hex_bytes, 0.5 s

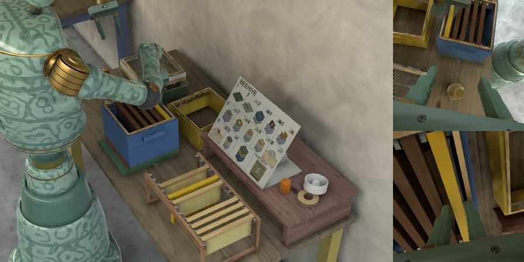R -155 1465 1953, 9 98 -15, 86 0 52, 21. L -335 1279 2150, 30 82 -49, -86 0 -51, 62. Base. Camera 1664, 0 64 77, 100 0 0

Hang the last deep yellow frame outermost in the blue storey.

7887EE74B8107FF854CEF8008008008008008006F5800800800
